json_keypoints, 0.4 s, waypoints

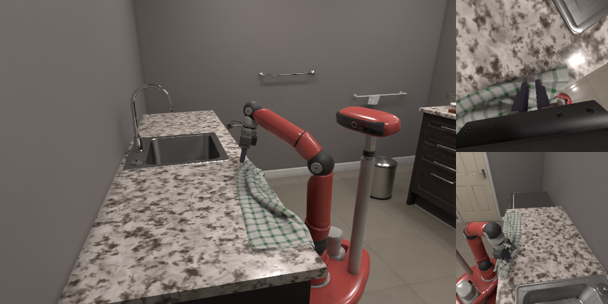R 110 -325 962, 8 -18 -98, -92 -40 0, 15. Camera 1134 317 1415, -77 -54 -33, -57 82 -3
{"arm": {"points": [99.9, -303.0, 1079.4, 126.1, -317.8, 961.9, 93.8, -332.0, 961.8]}}

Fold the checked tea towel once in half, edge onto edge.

{"arm": {"points": [94.4, -306.8, 1077.5, 119.3, -321.1, 959.7, 86.8, -335.0, 959.8]}}
